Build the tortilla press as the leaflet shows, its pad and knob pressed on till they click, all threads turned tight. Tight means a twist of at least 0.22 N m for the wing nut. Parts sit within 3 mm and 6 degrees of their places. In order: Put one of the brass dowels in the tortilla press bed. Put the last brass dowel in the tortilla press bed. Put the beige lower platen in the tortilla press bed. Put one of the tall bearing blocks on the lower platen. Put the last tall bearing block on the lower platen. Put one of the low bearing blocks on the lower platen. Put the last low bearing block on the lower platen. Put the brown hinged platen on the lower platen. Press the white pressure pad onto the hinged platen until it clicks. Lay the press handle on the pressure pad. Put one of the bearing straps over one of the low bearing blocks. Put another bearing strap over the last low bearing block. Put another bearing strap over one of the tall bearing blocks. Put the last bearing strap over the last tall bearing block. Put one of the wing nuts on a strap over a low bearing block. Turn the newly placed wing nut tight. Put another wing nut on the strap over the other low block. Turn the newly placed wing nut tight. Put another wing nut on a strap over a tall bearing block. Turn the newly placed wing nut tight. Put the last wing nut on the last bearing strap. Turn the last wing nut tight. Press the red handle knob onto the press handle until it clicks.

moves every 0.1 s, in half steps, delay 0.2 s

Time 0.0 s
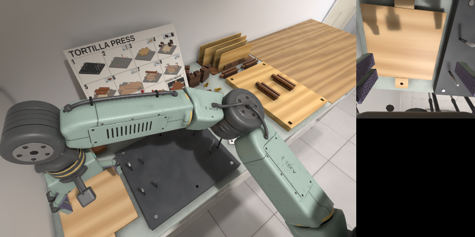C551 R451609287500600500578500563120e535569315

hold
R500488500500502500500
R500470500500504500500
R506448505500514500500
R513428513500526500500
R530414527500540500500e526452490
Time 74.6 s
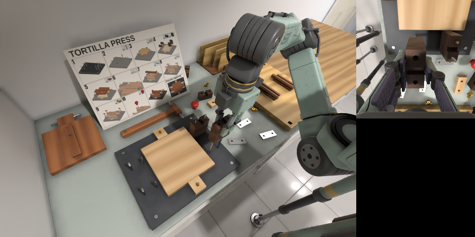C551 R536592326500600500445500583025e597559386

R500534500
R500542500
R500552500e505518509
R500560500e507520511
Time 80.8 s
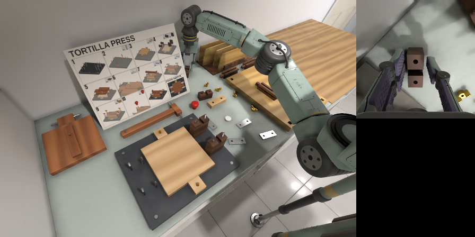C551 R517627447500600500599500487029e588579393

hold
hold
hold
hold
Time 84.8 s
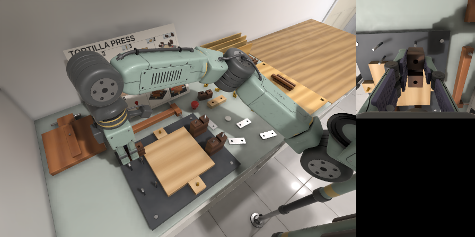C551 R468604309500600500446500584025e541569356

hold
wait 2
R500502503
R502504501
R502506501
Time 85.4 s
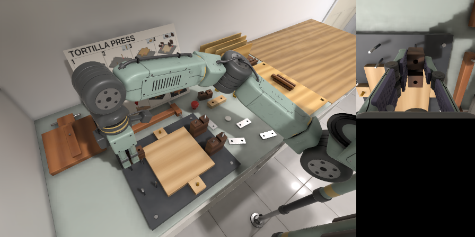C551 R468606309500600500445500583025e541570357

R500506500
R500506500
R500506500
R500508500
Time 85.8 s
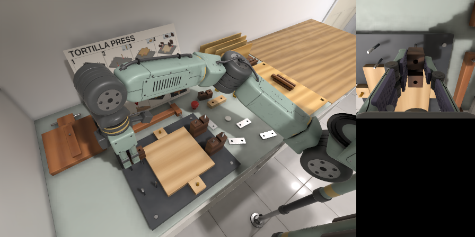C551 R469608309500600500445500583025e541571358

R500508500
R500506500
hold
hold
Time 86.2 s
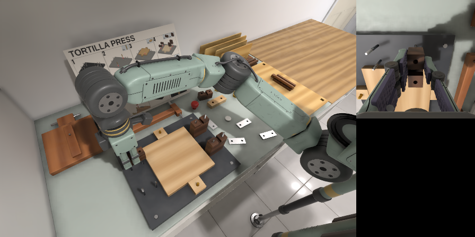C551 R468609309500600500445500583025e541572358

hold
R500508500
R500520500
R500534500
R500542500e499512507
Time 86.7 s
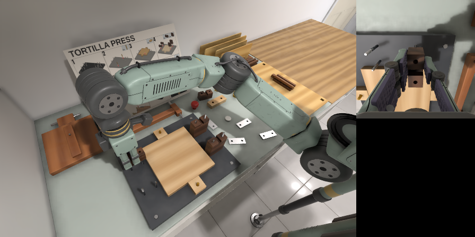C551 R469611309500600500445500583025e541573359

R500540500e499512507
R500532500
R500522500
R500512500
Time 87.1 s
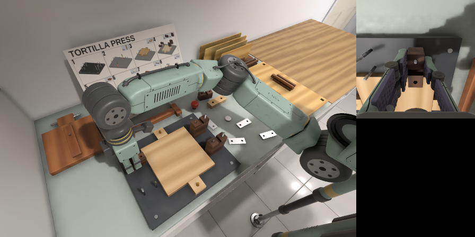C551 R468619309500600500445500583025e541576360

R500504500
R500502500500500500513
hold
hold
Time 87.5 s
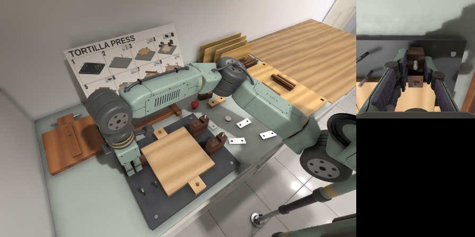C551 R468621309500600500445500583025e540577361

hold
hold
hold
R500480500
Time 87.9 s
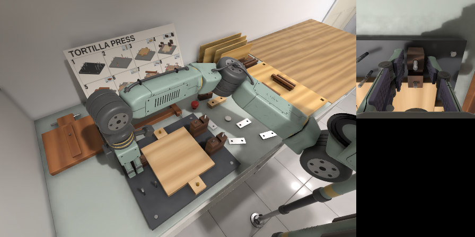C551 R468621309500600500445500583039e540577361

R503460505
R521452528501502498500
R540456555501504498500e544474538
R558468580500504500500e566480561
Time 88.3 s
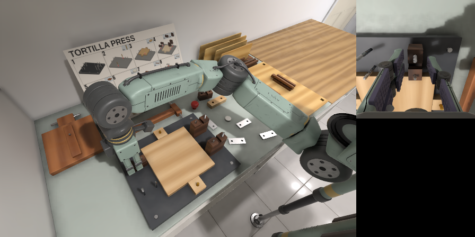C551 R470615311500600500445500584039e542575362

R568484594500506500503e578496573
R573494600498508499500e585504573
R575498601498508499500e590504567
R573500600501508498500e590510560
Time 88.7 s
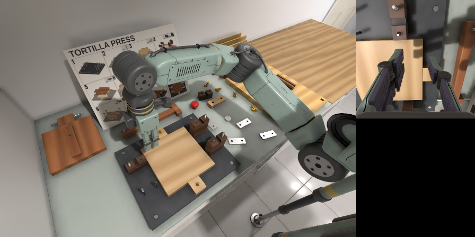C551 R484610331500600500449500586042e559572377

R573502600501508498500e591512553
R575502601500508497500e596512547
R575500599500508497500e603494534
R575500599501508498503e604486524
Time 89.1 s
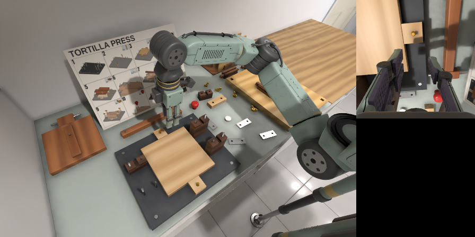C551 R500610352500600500454500589042e579575389

R575500601501510498503e600494519
R572502599498508499500e590508516
R572504599500508500500e585514512
R567508592501506498500e580500503
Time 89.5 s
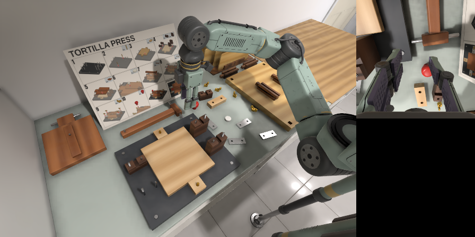C551 R516610375500600499460501592045e601574394

R565516588501506498500e578490496
R553522571e562498496
R542528557500504500500e544514500
R525530536
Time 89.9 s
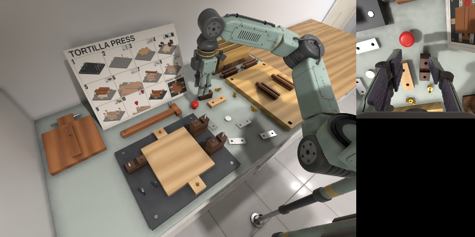C551 R531614394500600499464501593045e617574394

R512526517
R505516507
hold
hold
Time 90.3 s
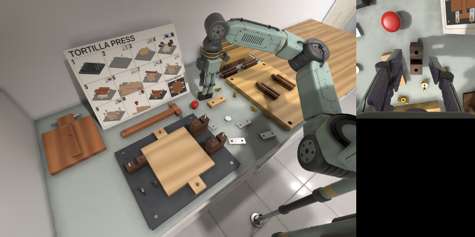C551 R533618398500600499465501594045e621578394

hold
hold
hold
R498500499
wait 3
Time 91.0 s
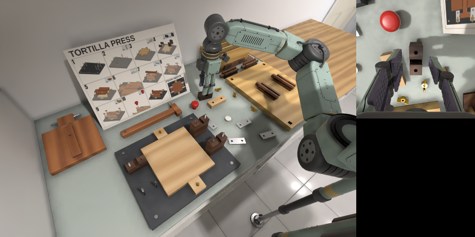C551 R533618398500600499465500594045e621578394

R501510498
R501522498
R500532500
R499534502
R500526500
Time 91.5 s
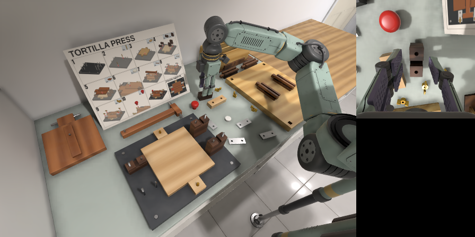C551 R534622398500600499465501594045e622580395

R501518498e503500500
R500508500e503498500
hold
hold
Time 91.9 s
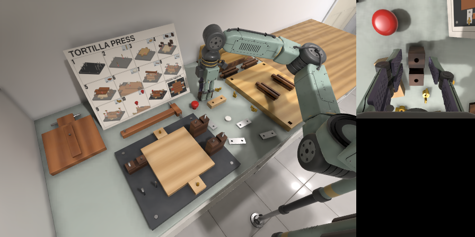C551 R533627398500600500465501594045e622582395

R500500500501500498460
R500500500501500498460
R500500500500500500460
R500500500500500500462
